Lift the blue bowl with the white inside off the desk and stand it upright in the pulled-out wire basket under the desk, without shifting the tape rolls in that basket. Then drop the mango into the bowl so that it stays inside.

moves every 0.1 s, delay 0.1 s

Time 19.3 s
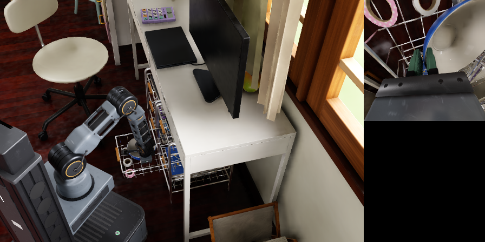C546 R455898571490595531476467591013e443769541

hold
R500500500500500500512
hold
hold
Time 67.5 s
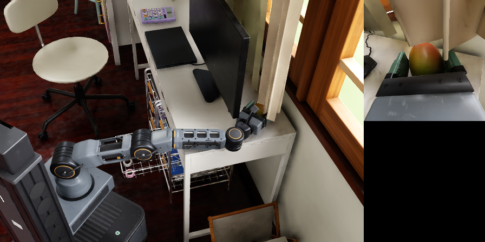C546 R581774534563494577577500437075e465782495

R491500486500498501500
R489499488499498501500
R487499489499498500497
R486499491500498500500
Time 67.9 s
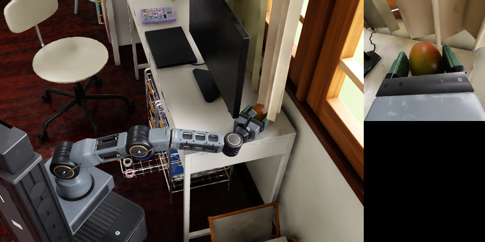C546 R578774529561495579579500439074e463776493

R485499493500498500500
R485499494500498500500
R484499495500498500500
R484499495500498501497
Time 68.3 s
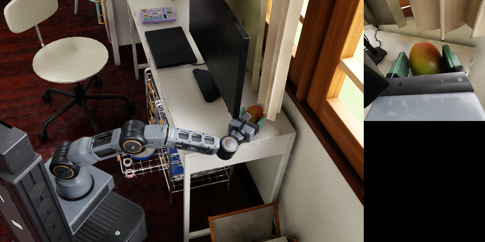C546 R571774525559495581581500441074e458765491

R484499496
R484499496500498500500
R484499497
R484499497500498500500
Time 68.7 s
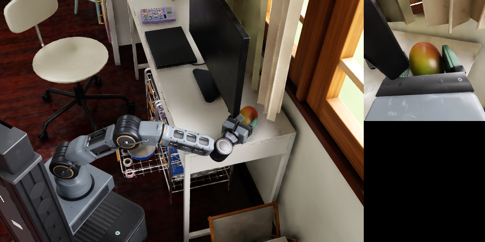C546 R565774524557495582582500443073e454759490

R483499497500498500500
R483499497500498500500
R483499497500498500500
R483499498500498500500
